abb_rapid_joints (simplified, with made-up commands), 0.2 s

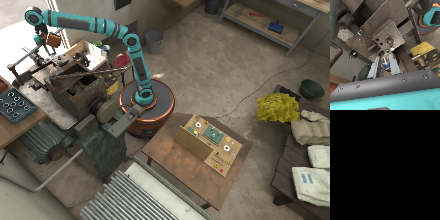R joints 38 8 70 14 108 -99, 586 -351 1169, 6 23 -97, -91 42 4, 24. Base. Camera 1039 720 2077, -52 -25 -82, -58 80 13
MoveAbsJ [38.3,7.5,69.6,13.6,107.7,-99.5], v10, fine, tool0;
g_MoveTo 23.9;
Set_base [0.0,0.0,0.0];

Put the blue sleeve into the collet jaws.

MoveAbsJ [36.2,11.4,65.2,12.1,111.3,-109.0], v150, fine, tool0;
g_MoveTo 16.1;
